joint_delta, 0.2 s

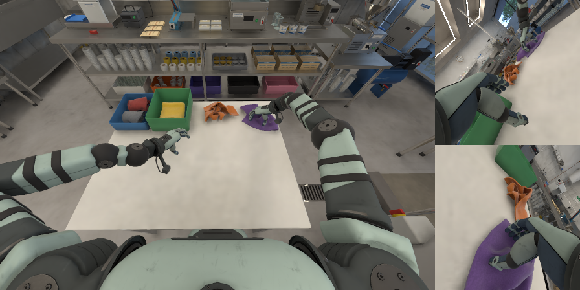R joints 91 21 49 34 18 -49 -97, 670 -216 823, 1 1 -100, 51 86 1, 60, tips 13 3 104, 18 76 105, 3 76 105, -11 76 102. L joints 101 70 62 133 15 30 -82, 467 150 903, 31 -20 -93, -78 50 -37, 70, tips 12 2 105, 17 -81 106, 3 -81 106, -10 -81 102. Torso joints 687. Base. Head 0 56. Camera 126 1 1408, 56 0 -83, 0 -100 0

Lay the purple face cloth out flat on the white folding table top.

R490496500490493500501501t500500500i500500500m500500500r500500500 L500500500500500500500501t500500500i500499500m500500500r500500500 B500500500
